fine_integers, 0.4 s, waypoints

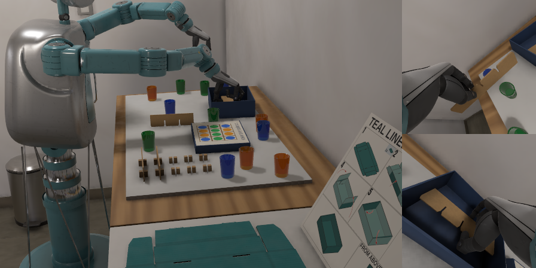R 666 -59 39, 0 0 -100, 100 -10 0, 25, tips 17 19 107, 16 73 108, 6 45 64. L 611 259 163, -1 0 -100, -100 -10 1, 0, tips 16 -40 124, 21 -53 125, 5 -53 125. Base. Camera 317 -1926 613, 12 93 -34, 99 -14 -3
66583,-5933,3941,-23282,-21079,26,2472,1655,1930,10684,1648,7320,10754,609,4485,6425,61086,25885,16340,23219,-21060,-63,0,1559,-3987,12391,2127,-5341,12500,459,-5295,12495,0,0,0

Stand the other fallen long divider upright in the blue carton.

66048,-6890,13959,-23220,-20463,362,932,1634,2129,10622,1743,7005,10697,609,4487,6415,61010,25846,16315,23219,-21059,-62,0,1621,-5051,12001,2078,-4649,12194,397,-4943,12304,0,-3,0
